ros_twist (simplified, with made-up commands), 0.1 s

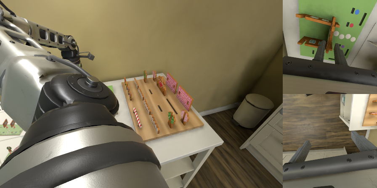R 401 46 347, 0 0 -100, 0 100 0, 110. L 33 706 145, 0 0 -100, -16 -99 0, 24. Base. Head 64 39. Camera 77 77 519, 34 70 -63, 90 -44 0

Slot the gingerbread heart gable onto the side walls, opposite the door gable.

right_twist: {linear: {x: 0.000, y: 0.000, z: 0.000}, angular: {x: 0.00, y: 0.00, z: 0.00}}
right_gripper: {position: 0.110}
left_twist: {linear: {x: 0.117, y: -0.005, z: 0.126}, angular: {x: 0.03, y: 0.04, z: -0.17}}
left_gripper: {position: 0.024}
cmd_vel: {linear: {x: 0.000, y: 0.000}, angular: {z: 0.00}}
head: {pan: 0.00, tilt: 0.00}
